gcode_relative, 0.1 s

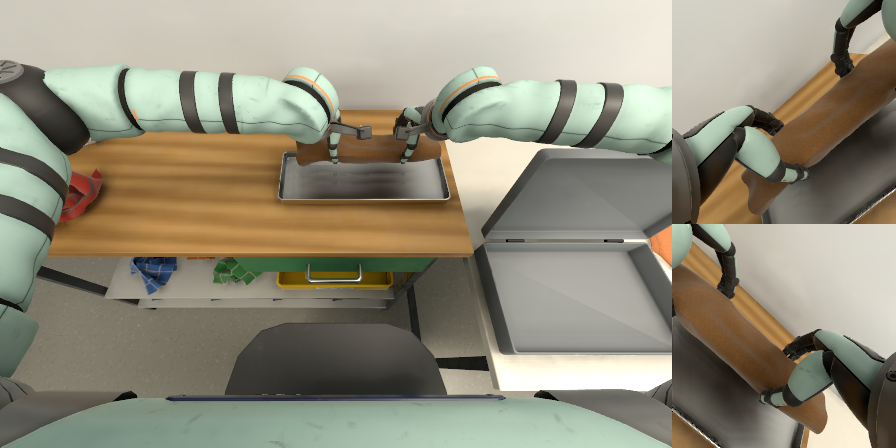R 520 -135 954, 2 14 -99, 100 6 3, 53, tips 13 7 105, 18 73 105, 3 73 105. L 521 -1 954, 2 -14 -99, -100 4 -3, 52, tips 13 -7 105, 18 -72 105, 4 -72 105. Base. Head 0 55. Camera 128 -1 1354, 47 0 -88, 0 -100 0

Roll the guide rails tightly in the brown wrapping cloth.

T1 G91 G1 X2.0 Y2.9 Z-3.1 A0.0 B0.0 C0.0 S38.6
T2 G91 G1 X2.0 Y2.9 Z-3.1 A0.0 B0.0 C0.0 S37.0
